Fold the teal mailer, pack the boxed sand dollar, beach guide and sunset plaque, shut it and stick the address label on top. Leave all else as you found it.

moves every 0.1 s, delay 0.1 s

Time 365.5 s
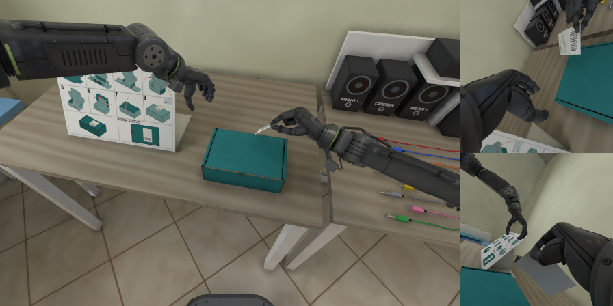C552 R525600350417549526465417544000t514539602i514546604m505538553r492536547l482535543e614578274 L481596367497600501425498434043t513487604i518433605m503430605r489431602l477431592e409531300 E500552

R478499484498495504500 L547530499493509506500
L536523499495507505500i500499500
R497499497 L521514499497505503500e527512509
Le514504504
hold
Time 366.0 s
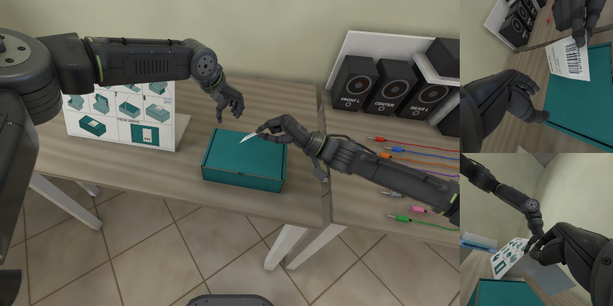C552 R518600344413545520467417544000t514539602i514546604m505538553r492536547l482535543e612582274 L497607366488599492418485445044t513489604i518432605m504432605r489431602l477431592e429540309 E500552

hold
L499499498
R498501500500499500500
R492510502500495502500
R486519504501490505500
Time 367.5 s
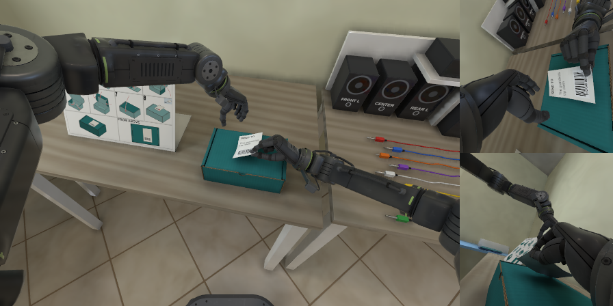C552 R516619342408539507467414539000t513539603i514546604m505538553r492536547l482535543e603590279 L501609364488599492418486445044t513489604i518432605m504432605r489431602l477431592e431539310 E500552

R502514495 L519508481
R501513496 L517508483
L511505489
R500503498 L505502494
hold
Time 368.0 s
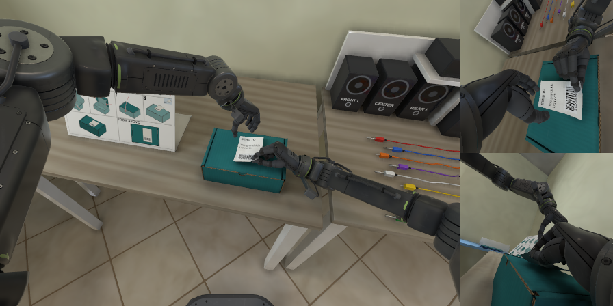C552 R516624341408539507467414539000t513539603i514546604m505538553r492536547l482535543e602593279 L508612358488599492418486445044t513489604i518432605m504432605r489431602l477431592e435539311 E500552

R499500499
hold
hold
L499499499500499500500
L500504497
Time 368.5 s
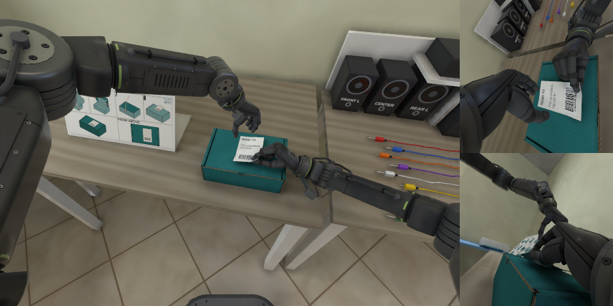C552 R517624341408539507467414539000t513539603i514546604m505538553r492536547l482535543e602593278 L508612358488599492418486445044t513489604i518432605m504432605r489431602l477431592e436539311 E500552

L501514495e502511502
L502524492e500522503
L503529492e499525502
L502528492e502521502
Re499497504 L502523494
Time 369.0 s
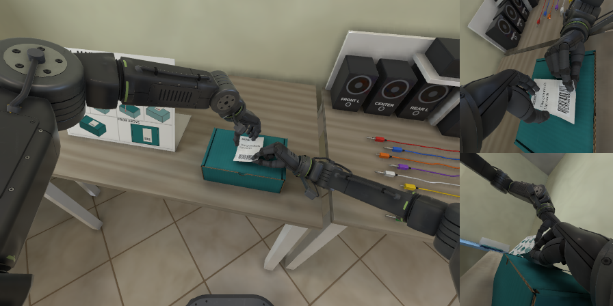C552 R517624341408539507467414539000t513539603i514546604m505538553r492536547l482535543e602593278 L510620355488599492418486444044t513489604i518432605m504432605r489431602l477431592e436544311 E500552

L500518496
L500514498e502514501
L499511498e499513500
L498508499
Li500498501
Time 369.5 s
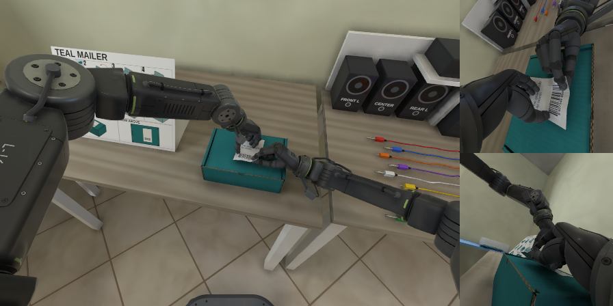C552 R517624342408539508467414539000t513538603i514546604m505538553r492536547l482535543e602592280 L510627355489599492418487444043t513489604i517434605m504433605r489431602l477431592e437549312 E500552

hold
Li500497501m500499501
L497507498i500496501
Lm500498501
Li500495501
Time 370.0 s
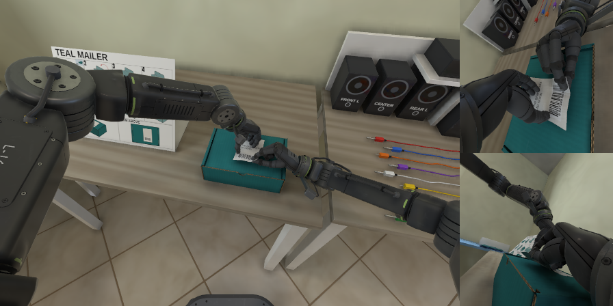C552 R517624342408539507467414539000t513538603i514546604m505538553r492536547l482535543e602592280 L511627355490599493418488444043t513489604i518435605m504433605r489431602l477431592e436550312 E500552

R500498499t501506497i502491496
R500497499t501500500i500499500 Li500494502
R500496500t500499500i500501500
R500496500t501499500i500502500 Li500493501m499498501
R499496500t501499500i499503500
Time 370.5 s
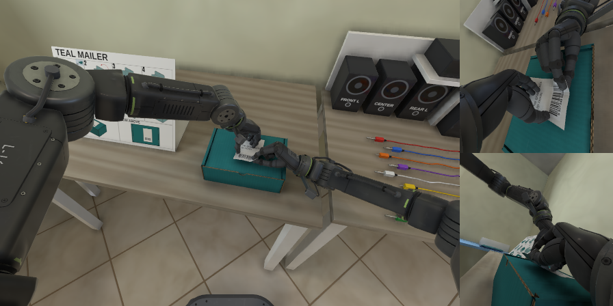C552 R517624342408539507467414539000t511535604i514547604m505538553r492536547l482535543e602592280 L511627355490599493418488444043t513489604i517435606m504432606r489431602l477431592e436550312 E500552

R499496500t502499500i499503500 Li501492500
R500496500t502492500i499505501m500498503r500499503l500499503 Lm500498500
R500496500t503490500m500499503 Li501492500
R500497500t503490500m500499506r500498506l500499505
Ri500502500r500499503 Li501491500
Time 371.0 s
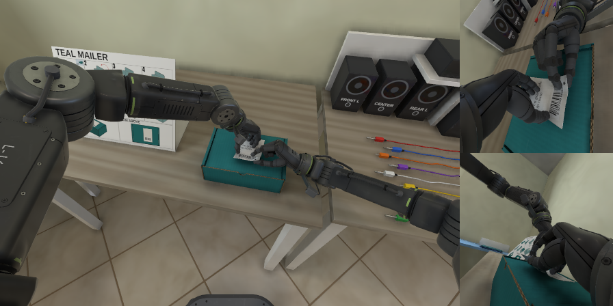C552 R517622342408539507467414539007t511525604i513552605m505537555r492535549l482534545e603591280 L511627355490599493418488444044t513489604i518434605m503432605r489431602l477431592e436550312 E500552

R500498497t504497500
R501498492m500500502r500500502l500500501
R502498487t504501500m500500502l500500501 Lm499499501
R502499484t505503500 Li500491501
R502498482m500500502r500500502
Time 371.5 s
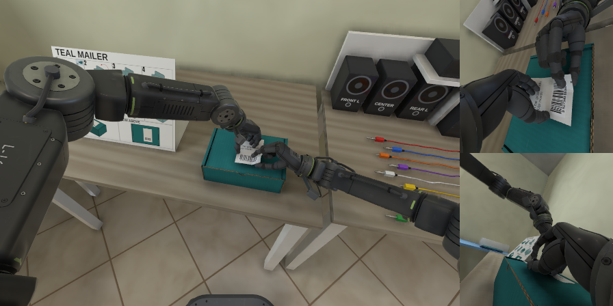C552 R517622339408539508466414539013t507520604i513554605m505536560r492534554l481534549e604591278 L511627355490599493418488444044t513489604i519433605m503433605r489431602l477431592e436550312 E500552

R502498481t511504500m500500502l501500501 Li499491501
R503498485t506503500 Li499491500
R501500493t499502500
Rl500499501 Lm501499501
Li500493500
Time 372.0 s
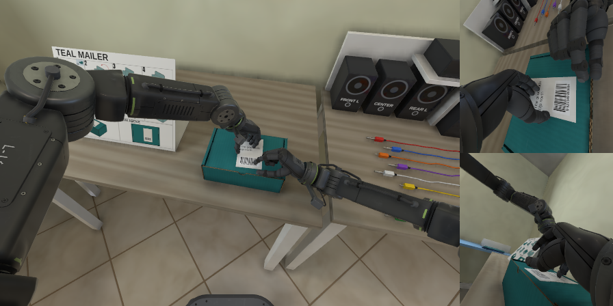C552 R518621334408539508467414539008t514524604i513554605m505536562r492534555l482534550e608590275 L510627356490599493418488444045t513489604i518432605m502432605r489431602l477431592e436550313 E500552

Rt499500500
Lm501498501
hold
Li499493500
R500500501 Lm501498501
R500501501
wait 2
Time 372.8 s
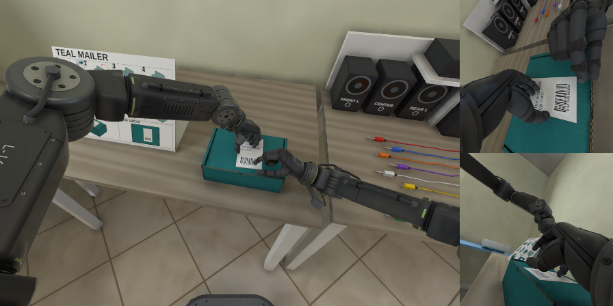C552 R518621334408539507467414539008t513524604i513554605m505536562r492534555l482533550e607590275 L510627355490599493418488444044t513489604i518432605m503433605r489431602l477431592e436550313 E500552

hold
R506493492t500497500i500504500 L496504499i498493500
R513485484t500491500i500510500 L494502500m501497501
R524476479t500486500i500514500 L490502506
R532470480t500483500i500517500 L488502512i499496500
R540465484t500482500i500517500 L487502509500500501500i499499500
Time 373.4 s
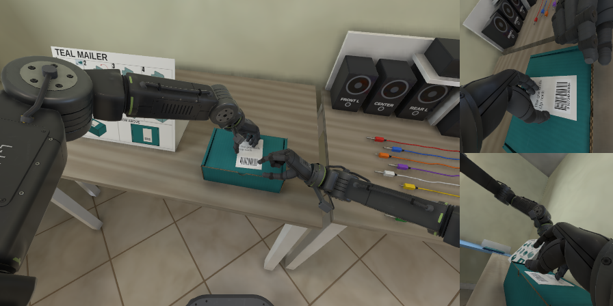C552 R522617330408539508467414539020t513517604i513563605m505536562r492534555l482533550e612586270 L509626356489599492418487444047t513489604i517428605m505431605r489431602l477431592e435550312 E500552

R545463487t500486500i500513500 L487503501m499499500
R547462489 L489503487i500502500m499500500
R547462490 L491503476i500504500
R540466491 L493503468499500501500i501507501m499502501e491488498
R531473492 L493503466i501507501
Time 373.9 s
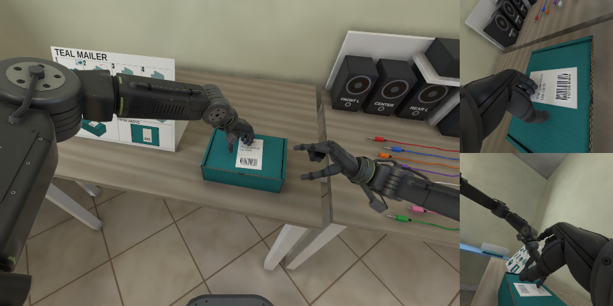C552 R543601324408539508466414539048t513498604i513581605m505536562r492534555l482533550e624570258 L505626354490599493418488444049t513489604i516426605m504430605r489431602l477431592e431549311 E500552

R518484495 L494503466i501507500m500502500
L495503467i501506500
L500503471
R499500500 L506502476
L514502483e513499503
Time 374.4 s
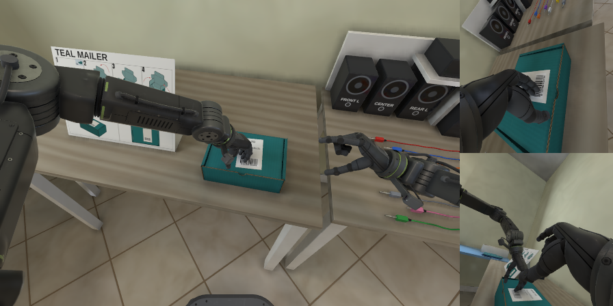C552 R551594322408539507466414539049t513497604i513581605m505536562r492534555l482533550e626564253 L504627341489599493418487444043t513489604i517435606m503433605r489431602l477431592e426545310 E500552

L520502490i501499500
L521501501i501498500
L517501512i501496500m500497501
L512500523i500495500e514511503
L507500529i500494500m500496501e509517502
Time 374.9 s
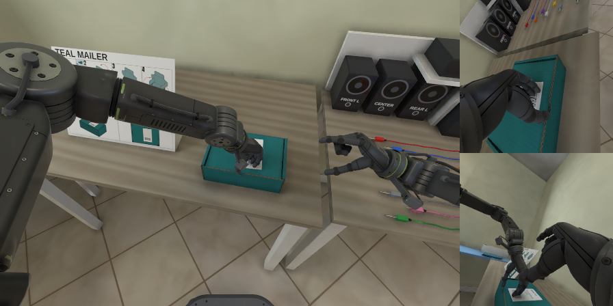C552 R551594322408539507467414539049t513497604i513581605m505536562r492534555l482533550e626564253 L511627339489599492418486445041t513489605i518437605m503435605r489431602l477431592e433545312 E500552

L504500533
L503501534i499495500m500496501
L503501534m500495501
L502499533
L498488524
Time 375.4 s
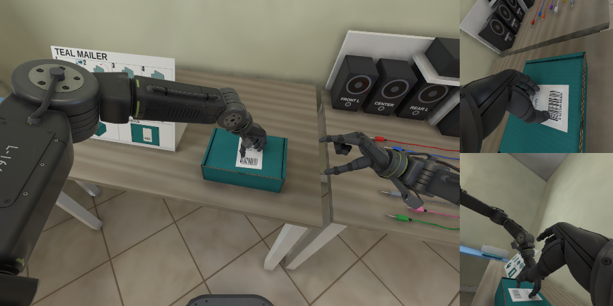C552 R551593322408539507467414539049t513497604i513581605m505536562r492534555l482533550e626564253 L514626353489599492418486445043t513489605i518433605m504434605r489431602l477431592e438552313 E500552

L491475513m500495501
L475464501i500501500m500499500e476477497
L460461494i500502500m500502499e461472493
L453466491i500503500m500503499
L455472491
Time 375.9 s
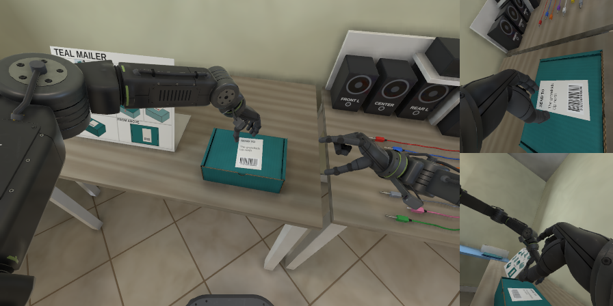C552 R551594322408539507467414539049t513497604i513581605m505536562r492534555l482533550e626564252 L507616358489599492418486445046t513489604i517431605m504430606r489431602l477431592e432547311 E500552

L459475492
L460476492
L460476491
L460476491e468488483
L462477492
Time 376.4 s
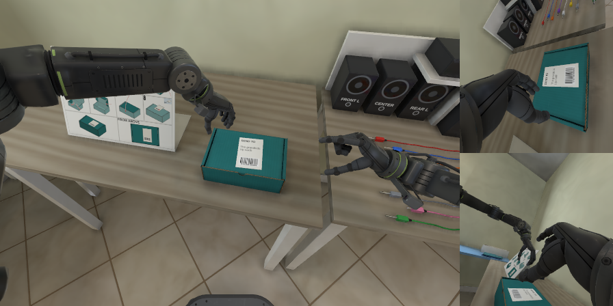C552 R551594322408539507467414539049t513497604i513581605m505536562r492534555l482533550e626564253 L489605355489599493418487444044t513489604i517432605m504432605r489431602l477431592e414541304 E500552

L466480493
L477487495
hold
hold
hold
